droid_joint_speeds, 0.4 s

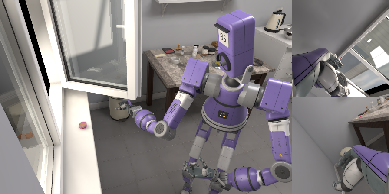R joints 71 5 118 100 -39 -15 72, 75 -692 820, 16 -87 -47, -99 -16 -4, 43, tips 15 18 124, 23 76 125, 6 76 125, -10 40 66. L joints 64 29 -109 85 49 64 153, 330 -59 888, 0 -51 86, -47 76 45, 59, tips 15 -10 125, 24 -84 125, 7 -84 125, -10 -40 66. Torso joints 431. Camera 1041 20 1783, -72 -36 -59, -47 88 2

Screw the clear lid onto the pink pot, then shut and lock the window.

[-1.23, 0.00, -0.56, -0.04, 1.09, 0.09, 0.24, 0.55, 0.000, 0.000, 0.000, 0.000, 0.000, 0.000, 0.000, 0.000, 0.000, 0.000, 0.000, 0.000, 0.00, 0.00, 0.00, 0.00, 0.00, 0.00, 0.00, 0.39, 0.000, 0.000, 0.000, 0.000, 0.000, 0.000, 0.000, 0.000, 0.000, 0.000, 0.000, 0.000, 0.000]
